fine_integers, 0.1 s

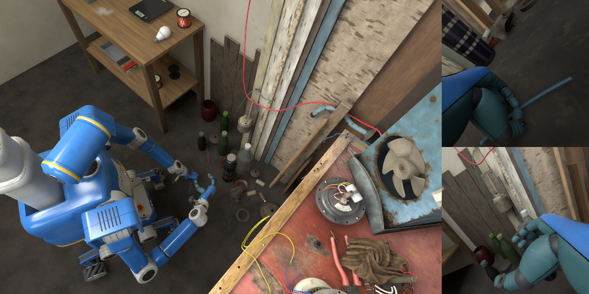R 478 -63 389, 0 94 -34, 100 0 0, 64, tips 15 7 124, 21 87 125, 4 87 125. L 462 98 -4, 0 0 -100, -90 43 0, 0, tips 18 -34 106, 19 -50 108, 7 -43 67. Base. Camera 296 -557 1740, 23 41 -88, 91 -42 4
47756,-6323,38874,-14623,-14647,-10279,6420,1510,738,12422,2114,8652,12547,416,8664,12526,46150,9782,-375,16695,-26583,-19,0,1759,-3411,10624,1944,-4962,10756,662,-4343,6717,0,0,0

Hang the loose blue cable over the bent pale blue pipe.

47772,-6312,38858,-14628,-14646,-10271,6419,1469,709,12440,2107,8644,12564,415,8621,12539,46252,9758,189,16698,-26586,-27,0,1859,-4111,10324,2145,-4160,10249,662,-4343,6417,6,-3,-2
